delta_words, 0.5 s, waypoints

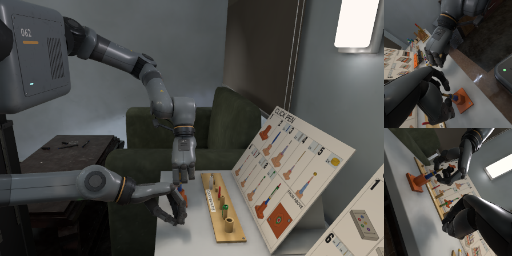R -31 414 557, 56 82 -14, 75 -42 52, 0, tips 17 41 123, 24 52 125, 6 50 124, -13 51 121. L -24 390 703, 5 99 15, -5 -15 99, 7, tips 17 -29 108, 25 -62 108, 6 -44 72, -13 -40 64. Base. Camera 466, 1 30 95, 100 -3 0

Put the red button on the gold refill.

Rt500503500i500498499m500500499r499501500 L up 10 close 1t501499500i499500500m500500502r500500503 B500500500
